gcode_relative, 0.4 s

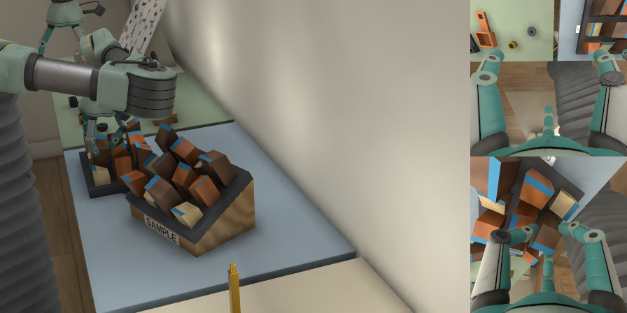R 330 -207 96, -6 16 -99, -87 48 13, 37, tips 0 -26 146, 24 13 146, -24 13 147. L 446 33 241, 0 0 -100, 0 -100 0, 142, tips 0 82 147, 71 -41 147, -71 -41 147. Base. Camera -422 -1354 681, 66 62 -43, 67 -74 -5

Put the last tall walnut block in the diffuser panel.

T1 G91 G1 X-2.5 Y10.7 Z-7.0 A-5.7 B-2.0 C0.1 S38.9
T1 M100 (thumb) 0.0 -4.3 1.0
T1 M100 (index) 11.4 2.6 3.6
T1 M100 (middle) -10.8 2.7 2.9
T2 G91 G1 X0.5 Y0.8 Z-0.2
